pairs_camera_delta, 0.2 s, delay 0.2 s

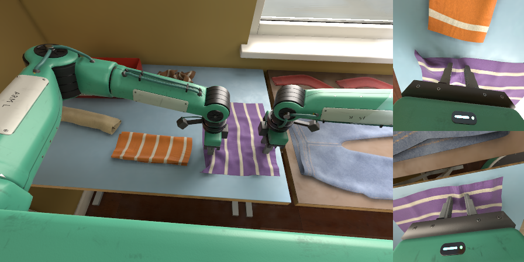R 237 51 655, 0 59 81, -8 81 -58, 30. L 49 55 652, 0 59 81, 8 -81 59, 30. Base. Head 4 54. Camera 574, 0 -59 -81

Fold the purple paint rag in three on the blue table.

R: position x=+1 y=-3 z=+7 rotation rx=+0.4 ry=-0.1 rz=+0.0 grip=-12 | L: position x=+0 y=-3 z=+8 rotation rx=+0.0 ry=-0.1 rz=+0.0 grip=-12 | base forward=+0 left=+0 turn_left=+0.0
